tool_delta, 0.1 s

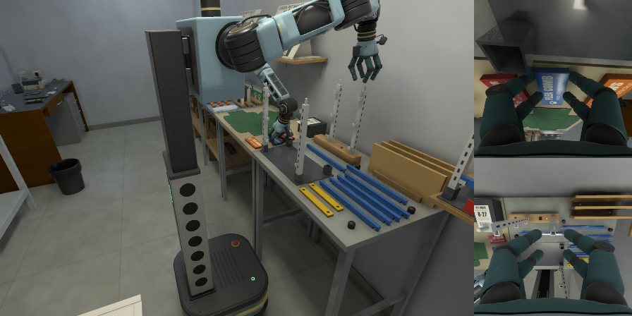R 485 193 999, 17 98 6, 36 0 -93, 32, tips 18 -24 131, 19 24 131, -19 24 131, -19 -24 131. L 195 548 1222, -15 92 36, -91 1 -41, 46, tips 18 30 131, 19 -33 131, -19 -24 130, -19 24 130. Base. Camera 1350, -2 47 88, 100 3 0

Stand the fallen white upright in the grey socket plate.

R500499500500500500501i500500500m500500500r500500500 L491513505502500508485t500499500i500506500m500498500r500502501 B500500500
